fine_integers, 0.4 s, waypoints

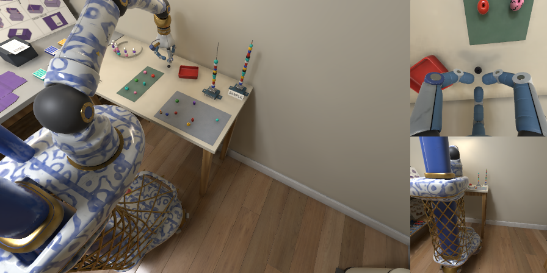R 655 161 824, 0 0 -100, 58 81 0, 19, tips 0 -17 132, 14 8 131, -17 10 132. Base. Camera -58 -402 1479, 50 21 -84, 47 -88 6
65532,16079,82406,9625,29847,-25,1899,0,-1749,13222,1369,790,13149,-1663,960,13163,0,0,0

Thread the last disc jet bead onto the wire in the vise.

65627,15902,81206,9639,29845,-25,2137,0,-1862,13272,1606,907,13245,-1566,906,13253,-4,51,1
